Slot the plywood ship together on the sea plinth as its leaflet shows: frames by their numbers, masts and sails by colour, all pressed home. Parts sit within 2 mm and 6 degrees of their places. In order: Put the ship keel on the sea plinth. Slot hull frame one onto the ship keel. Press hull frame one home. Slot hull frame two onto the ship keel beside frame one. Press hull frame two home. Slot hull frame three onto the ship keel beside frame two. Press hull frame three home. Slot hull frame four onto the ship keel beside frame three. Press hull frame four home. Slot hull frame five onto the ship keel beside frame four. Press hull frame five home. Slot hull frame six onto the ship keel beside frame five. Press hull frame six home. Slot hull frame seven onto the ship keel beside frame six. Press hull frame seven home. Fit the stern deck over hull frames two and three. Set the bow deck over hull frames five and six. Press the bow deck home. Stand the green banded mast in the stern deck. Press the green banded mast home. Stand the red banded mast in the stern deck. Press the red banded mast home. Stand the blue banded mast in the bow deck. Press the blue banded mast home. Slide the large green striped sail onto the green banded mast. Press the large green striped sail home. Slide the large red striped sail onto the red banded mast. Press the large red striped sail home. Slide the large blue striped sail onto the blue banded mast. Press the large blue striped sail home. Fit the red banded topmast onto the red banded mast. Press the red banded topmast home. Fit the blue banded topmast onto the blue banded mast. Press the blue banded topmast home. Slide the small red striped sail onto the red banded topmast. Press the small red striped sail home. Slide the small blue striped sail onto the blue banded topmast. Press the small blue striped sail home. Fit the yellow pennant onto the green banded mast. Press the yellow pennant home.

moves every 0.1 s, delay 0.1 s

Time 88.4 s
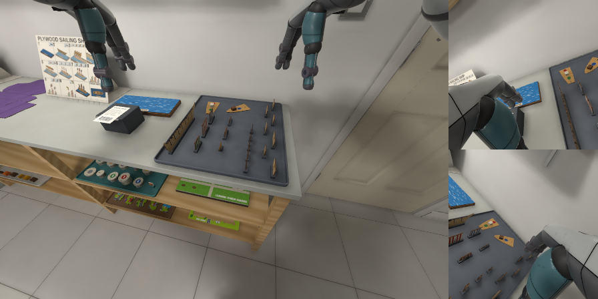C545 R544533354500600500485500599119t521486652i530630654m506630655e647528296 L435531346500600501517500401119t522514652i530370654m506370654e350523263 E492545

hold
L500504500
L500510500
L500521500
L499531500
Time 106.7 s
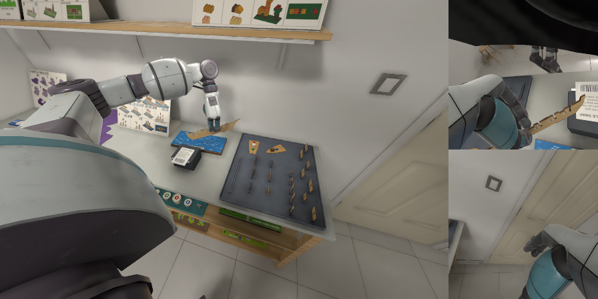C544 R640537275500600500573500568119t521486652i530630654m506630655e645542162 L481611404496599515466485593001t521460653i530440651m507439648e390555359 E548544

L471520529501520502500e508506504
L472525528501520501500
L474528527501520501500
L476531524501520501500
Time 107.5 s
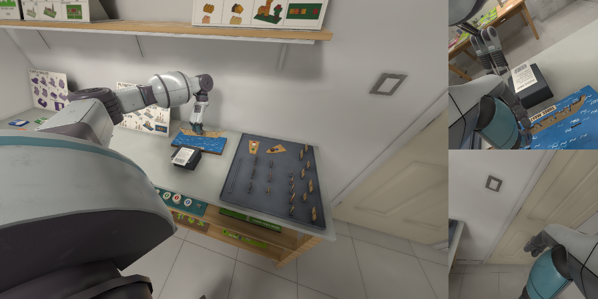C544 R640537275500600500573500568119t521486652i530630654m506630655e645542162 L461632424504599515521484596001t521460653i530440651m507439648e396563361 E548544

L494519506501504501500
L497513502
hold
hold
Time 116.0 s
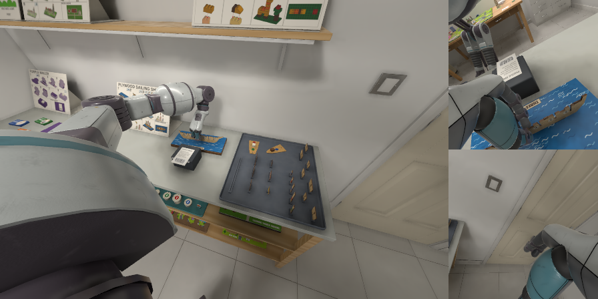C544 R640537275500600500573500568119t521486652i530630654m506630655e645542162 L458644428496599516520485597000t522460654i530444646m507442645e401569363 E548544

L500508501
L500508501499499500500
L500508502
hold
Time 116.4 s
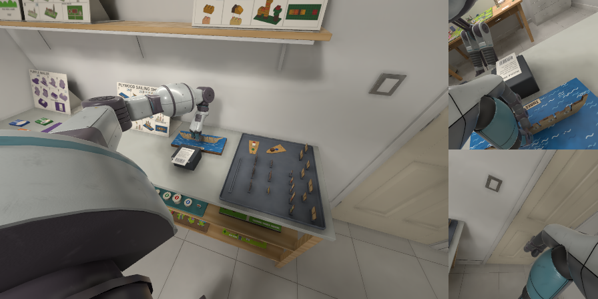C544 R640537276500600500573500568119t521486652i530630654m506630655e645542163 L458645428496599516519485597000t522461654i530445645m507443644e400569363 E548544

hold
L500508502m500507496
L500509502e503500501
hold
L501509503t503479494i499507496m500506497
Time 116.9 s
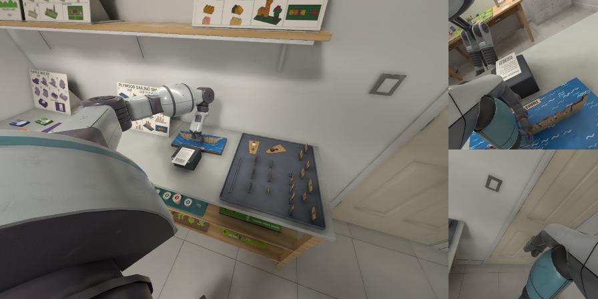C544 R640537276500600501573500568119t521486652i530630654m506630655e645542163 L458646428496599516519485597000t521462654i530446644m507443644e401569363 E548544

hold
hold
L500507503t502484496i500505497m499505498
L500505503t500495499i500502499m499502499
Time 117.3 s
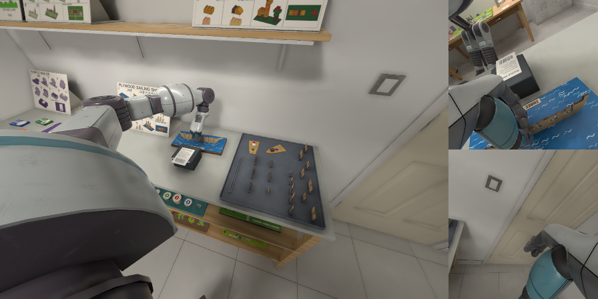C544 R640538276500600500573500568119t521486652i530630654m506630655e645542163 L458646428496599516519485597000t522462654i530446644m509443644e401569363 E548544

L500503503t499500500i499500500m499500500
L500502503t500501500i499500500
L500500502500500500500i500499500m500499500
L500498502t500501500m500499500
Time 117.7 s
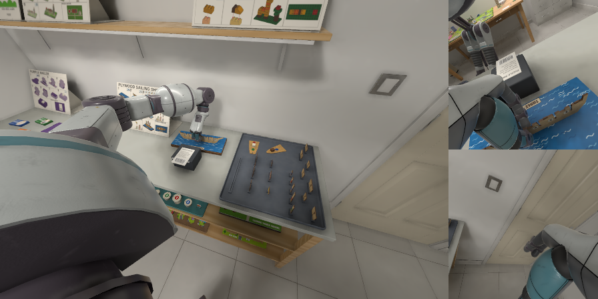C544 R640537276500600500573500568119t521486652i530630654m506630655e645542162 L458646427496599516519485597000t522463654i530443645m508442644e401569363 E548544

L500496501t500503500i500498500m501497500
L500493501t500505500i500489504m501489504
L500485500t500502499i501480507m500483507
L500479498t500500499i500480507m500485507
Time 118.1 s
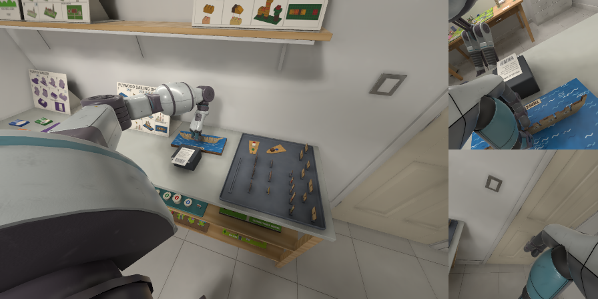C544 R640537276500600500573500568119t521486652i530630654m506630655e645542162 L458642427496599516519485597016t522467654i531431650m509431649e400568362 E548544

L500478498t500498499i499488504m498491505
L500483498i499496502m497495503
L500491499500500499500
L500497500m499498501
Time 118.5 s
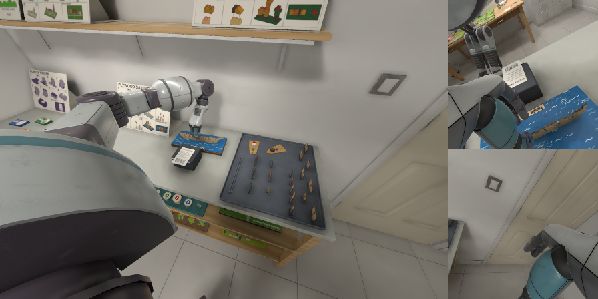C544 R640538276500600500573500568119t521486652i530630654m506630655e645542162 L458635427497599516519485597025t522465653i530420654m506421654e398565362 E548544

L500500500500500500500
hold
L500500500i500499500
Lt499505501i499492502m500504497
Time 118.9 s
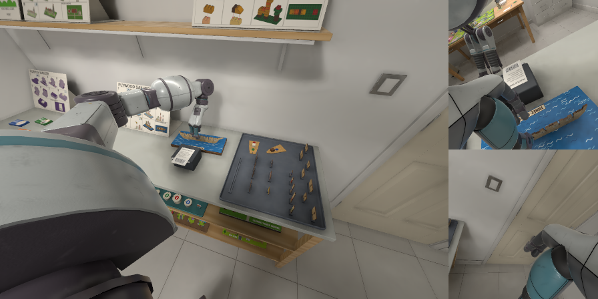C544 R640538276500600500573500568119t521486652i530630654m506630655e645542162 L458635427497599516519485597025t522465653i530420654m506420654e398565362 E548544

Lt499519503i497477504m501518483
Lt500534502i495466502m502525462
Lt501537499i493462496m502519449
Lt501530496
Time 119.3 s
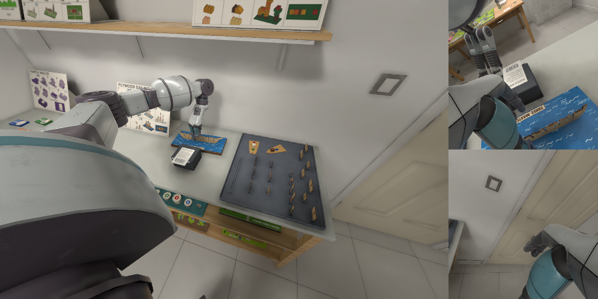C544 R640538276500600500573500568119t521486652i530630654m506630655e645542162 L458635427497599516519485597063t521498656i525383657m508446614e398565362 E548544

Li497488496
Lm500500494
Lm500499495
hold
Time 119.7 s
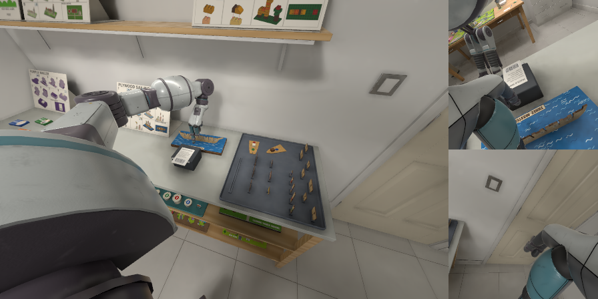C544 R640538276500600500573500568119t521486652i530630654m506630655e645542162 L458635427497599516519485597083t522514652i522374654m508446595e398565362 E548544

hold
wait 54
L502492498500499500500t500493502i500502501
L506485495500498500500t500489502i500506501
L514482488500495499500t500487501i500509501
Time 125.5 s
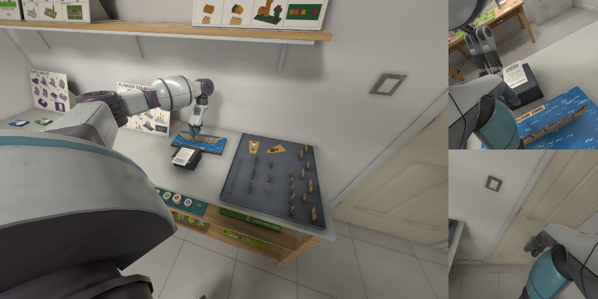C544 R640538275500600500573500568119t521486652i530630654m506630655e645542162 L459633426497599516518485597080t522510653i522375654m509445593e398564362 E548544

L522485480500492499500t499488500i499509500
L530489472500488498500t499490500i499509500
L537494468499484497500t500490500i500510500
L541498465499482497500t500490500i500510500e499500500
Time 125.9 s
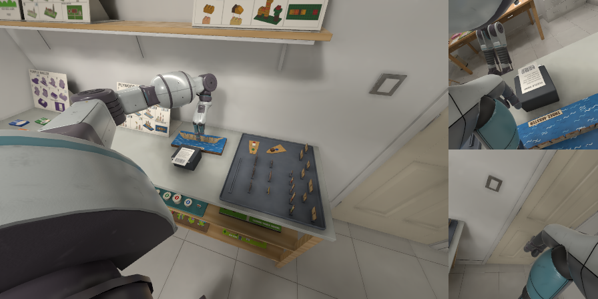C544 R640538276500600500573500568119t521486652i530630654m506630655e645542162 L469627417496598517505483598058t521495653i521388655m509446593e396564362 E548544

L543500464499483497500t500490500i500510500e500501500
L545500466499483497500t500490500i500510500e504504501
L548500468498483496500t500491500i500511500
L550501471498484496500t500491500i501511500
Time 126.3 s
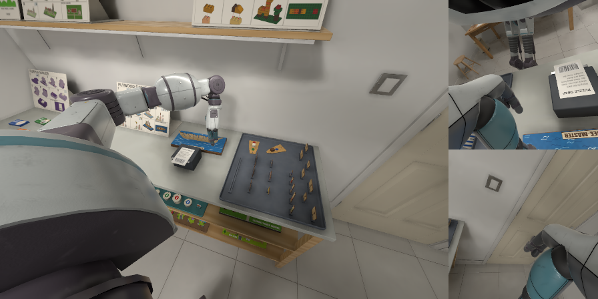C544 R640537276500600500573500568119t521486652i530630654m506630655e645542162 L487627404495599516480484597039t522482654i521401655m509446593e398565362 E548544

L551502474498484496500t500491500i501511500
L553501478498483496500t500491500i501511500
L554501481498483496500t500491500i501506500
L555501484499484496500t500497500i501504500e524516506
